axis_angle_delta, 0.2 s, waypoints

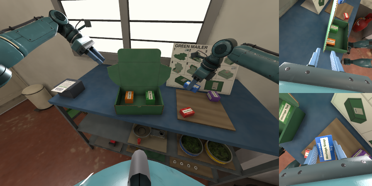R 537 -282 945, 19 17 -97, 70 -72 1, 45. L 601 198 1058, -1 -64 -76, -100 0 0, 32. Base. Head 0 40. Camera 114 0 1248, 76 0 -64, 0 -100 0

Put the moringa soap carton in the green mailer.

right position: -1.1 4.4 -0.1; rotation: 0.00 0.00 -1.00 16.5; gripper: 3.2
left position: 0.0 0.0 0.0
